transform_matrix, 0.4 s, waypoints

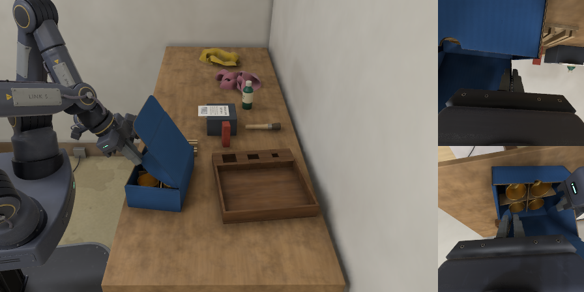R 412 -119 158, 53 0 -85, 16 98 10, 10. L 475 26 117, 93 -14 -35, 14 99 -1, 5. Base. Camera 483 -943 772, 15 80 -58, 99 -17 2
right matrix: -0.832 0.162 0.530 0.412 0.190 0.982 -0.003 -0.119 -0.521 0.098 -0.848 0.158; gripper: 0.010
left matrix: -0.344 0.141 0.928 0.475 0.035 0.990 -0.138 0.026 -0.938 -0.015 -0.346 0.117; gripper: 0.005
base: 0.000 0.000 0.000

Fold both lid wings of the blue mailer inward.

right matrix: -0.852 0.168 0.497 0.421 0.237 0.968 0.078 -0.096 -0.468 0.184 -0.864 0.095; gripper: 0.004
left matrix: -0.342 0.142 0.929 0.475 0.043 0.990 -0.135 0.026 -0.939 -0.006 -0.345 0.118; gripper: 0.007
base: 0.000 0.000 0.001
